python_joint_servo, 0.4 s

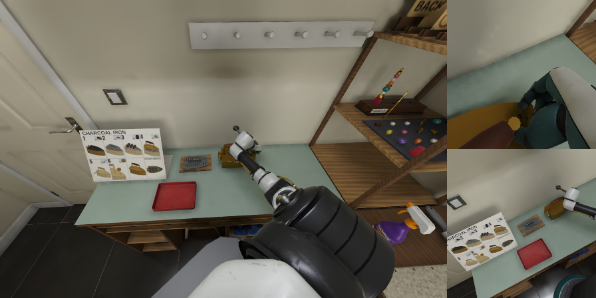R joints 12 33 71 -6 -77 100, 422 -596 88, 21 -4 -98, -18 -98 0, 9, tips 15 29 124, 15 64 125, 7 43 70, -10 40 62, -21 39 56. Torso joints 458. Base. Camera 53 -58 761, 53 -46 -72, -66 -75 0
arm.servo_j([0.211, 0.581, 1.241, -0.100, -1.349, 1.746])
arm.gripper.move(0.009)
arm.move_thumb(0.015, 0.029, 0.124)
arm.move_index(0.015, 0.064, 0.125)
arm.move_middle(0.007, 0.043, 0.070)
arm.move_ring(-0.010, 0.040, 0.062)
arm.move_little(-0.021, 0.039, 0.056)
torso.move(0.458)
base.move(0.000, 0.000, 0.000)

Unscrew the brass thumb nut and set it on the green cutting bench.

arm.servo_j([-0.016, 0.785, 1.390, 0.291, -0.943, 1.157])
arm.gripper.move(0.000)
arm.move_thumb(0.016, 0.048, 0.118)
arm.move_index(0.018, 0.046, 0.119)
arm.move_middle(0.007, 0.043, 0.065)
arm.move_ring(-0.010, 0.041, 0.058)
arm.move_little(-0.021, 0.039, 0.053)
